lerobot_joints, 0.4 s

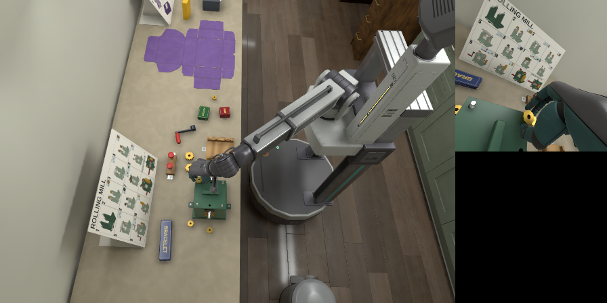R joints -39 95 165 -32 -79 64, 653 374 179, -2 0 -100, 91 -41 -2, 25, tips 15 26 122, 24 67 123, 6 65 123, -8 29 64, -18 31 56. Torso joints 704. Base. Camera 623 869 1370, -7 -47 -88, -100 3 6
{"j1.pos": -38.8, "j2.pos": 95.2, "j3.pos": 164.9, "j4.pos": -32.1, "j5.pos": -79.1, "j6.pos": 64.3, "grip.pos": 26, "thumb_x.pos": 15.5, "thumb_y.pos": 26.3, "thumb_z.pos": 121.5, "index_x.pos": 23.6, "index_y.pos": 66.9, "index_z.pos": 122.8, "middle_x.pos": 6.3, "middle_y.pos": 64.9, "middle_z.pos": 123.0, "ring_x.pos": -8.2, "ring_y.pos": 28.8, "ring_z.pos": 64.3, "little_x.pos": -17.5, "little_y.pos": 30.7, "little_z.pos": 56.4, "t1.pos": 704.0, "forward.pos": 0.0, "left.pos": 0.0, "turn_left.pos": 0.0}

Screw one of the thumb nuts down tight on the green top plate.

{"j1.pos": -30.6, "j2.pos": 95.5, "j3.pos": 122.6, "j4.pos": -0.9, "j5.pos": -59.2, "j6.pos": 2.4, "grip.pos": 32, "thumb_x.pos": 15.4, "thumb_y.pos": 24.5, "thumb_z.pos": 121.3, "index_x.pos": 23.6, "index_y.pos": 69.7, "index_z.pos": 122.8, "middle_x.pos": 6.2, "middle_y.pos": 70.7, "middle_z.pos": 122.6, "ring_x.pos": -8.2, "ring_y.pos": 29.8, "ring_z.pos": 74.0, "little_x.pos": -17.8, "little_y.pos": 31.5, "little_z.pos": 64.3, "t1.pos": 704.0, "forward.pos": 0.0, "left.pos": 0.1, "turn_left.pos": 0.0}
